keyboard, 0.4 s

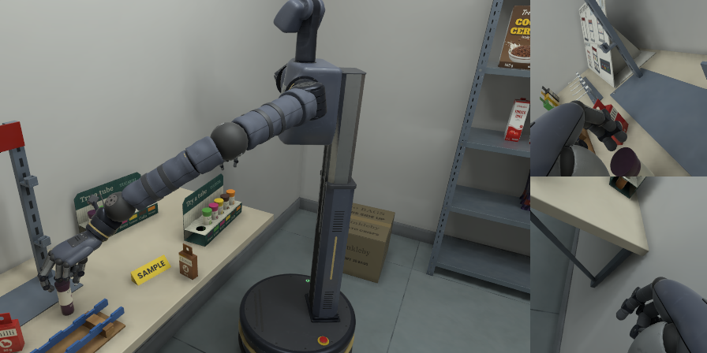R -145 659 1660, 0 100 0, -79 0 -62, 34, tips 15 13 124, 15 80 125, 7 43 75, -10 40 66, -21 39 59. L -463 609 746, -23 97 -12, 66 24 71, 46, tips 16 -16 125, 24 -78 126, 6 -75 126, -10 -40 66, -22 -39 60. Base. Camera 1502, 1 39 92, 100 -4 0

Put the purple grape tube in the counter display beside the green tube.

L> d1 f2 x15 thumb 0 -6 0 index 0 9 0 middle 0 8 0
